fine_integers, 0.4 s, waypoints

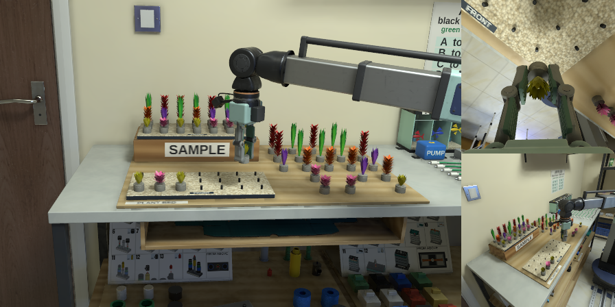R 677 -386 118, 0 0 -100, -70 -71 0, 26. Base. Camera 836 690 445, -11 -95 -29, -99 11 3
67659,-38635,11767,29018,-11960,-37,2574,0,0,0

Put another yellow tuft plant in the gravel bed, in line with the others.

78285,-38552,9824,29036,-11960,-1,1990,-24,3,0
